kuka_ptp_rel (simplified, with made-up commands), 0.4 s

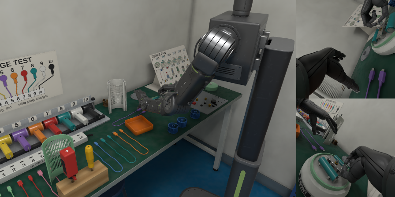R joints 7 44 -44 74 28 11 25, 494 -264 857, 40 29 -87, 85 23 47, 0, tips 14 31 90, 15 48 92, 5 36 59, -8 34 53, -18 33 48. L joints 22 -4 -41 46 -8 13 -1, 565 -94 886, 65 -27 -71, -40 68 -62, 81, tips 13 10 103, 18 -89 104, 3 -90 105, -11 -90 102, -24 -88 86. Torso joints 915. Base. Camera -105 964 1582, 43 -76 -48, -86 -51 2

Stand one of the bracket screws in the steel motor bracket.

R: PTP_REL {A1 0.87, A2 0.61, A3 -1.41, A4 -0.09, A5 -0.18, A6 0.33, A7 0.64}
L: PTP_REL {A1 -0.07, A2 0.04, A3 0.00, A4 0.14, A5 -0.01, A6 -0.04, A7 -0.01}
